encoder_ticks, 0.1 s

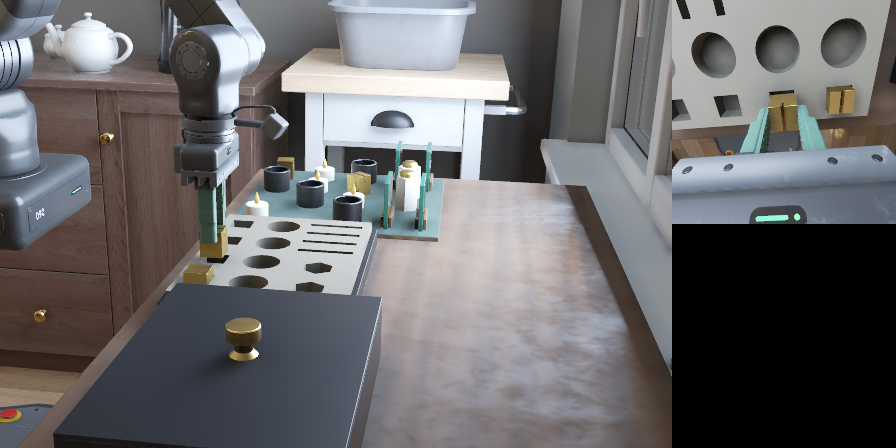R joints 17 44 95 0 41 -18, 481 -198 85, 0 0 -100, 1 -100 0, 30. Torso joints 435. Base. Camera 800 -1253 464, -14 94 -32, 99 15 1
2243,2548,3133,2046,2510,1848,30,435,0,0,2048

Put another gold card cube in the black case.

2241,2548,3134,2046,2510,1850,26,435,0,0,2048
